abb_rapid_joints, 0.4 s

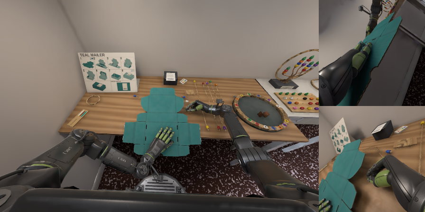R joints 32 25 -16 52 102 -65 -15, 555 -177 840, -21 89 -41, 98 22 -3, 0, tips 15 42 124, 23 51 125, 6 50 125, -10 41 60, -21 40 55. L joints 46 23 -124 100 -53 -74 99, 362 -7 744, 66 -14 -74, -54 60 -59, 31, tips 55 -104 74, 28 -146 92, 4 -154 101, -18 -145 97, -40 -123 85. Torso joints 452. Base. Head 2 50. Camera 99 1 1416, 64 2 -77, 4 -100 0
T_ROB_R: MoveAbsJ [31.6,25.2,-16.2,52.1,101.6,-65.5,-14.6], vmax, fine, tool0;
T_ROB_R: g_MoveTo 0.0;
T_ROB_R: Set_thumb [15.2,41.7,124.3];
T_ROB_R: Set_index [23.4,50.7,125.2];
T_ROB_R: Set_middle [6.2,50.0,125.2];
T_ROB_R: Set_ring [-9.6,41.0,60.3];
T_ROB_R: Set_little [-21.1,40.3,54.7];
T_ROB_L: MoveAbsJ [46.1,23.4,-123.8,99.8,-52.8,-73.6,99.4], vmax, fine, tool0;
T_ROB_L: g_MoveTo 31.2;
T_ROB_L: Set_thumb [55.4,-103.8,74.3];
T_ROB_L: Set_index [27.8,-145.7,92.3];
T_ROB_L: Set_middle [4.1,-154.2,101.3];
T_ROB_L: Set_ring [-17.6,-144.7,97.3];
T_ROB_L: Set_little [-40.2,-123.1,85.1];
Set_torso [451.9];
Set_base [0.0,0.0,0.0];
Set_head [2.0,50.0];

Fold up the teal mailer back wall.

T_ROB_R: MoveAbsJ [41.3,16.9,-19.4,36.0,99.5,-68.6,-22.6], vmax, fine, tool0;
T_ROB_R: g_MoveTo 0.3;
T_ROB_R: Set_thumb [15.4,45.5,123.2];
T_ROB_R: Set_index [22.7,48.3,124.3];
T_ROB_R: Set_middle [6.0,48.4,124.3];
T_ROB_R: Set_ring [-9.7,41.2,60.0];
T_ROB_R: Set_little [-20.8,40.3,54.7];
T_ROB_L: MoveAbsJ [46.2,23.3,-123.7,99.9,-52.2,-73.6,98.9], vmax, fine, tool0;
T_ROB_L: g_MoveTo 30.9;
T_ROB_L: Set_thumb [56.0,-102.8,75.5];
T_ROB_L: Set_index [26.3,-142.8,97.6];
T_ROB_L: Set_middle [4.1,-153.2,101.4];
T_ROB_L: Set_ring [-17.4,-144.4,97.7];
T_ROB_L: Set_little [-40.3,-123.1,84.8];
Set_base [-0.1,0.0,0.0];
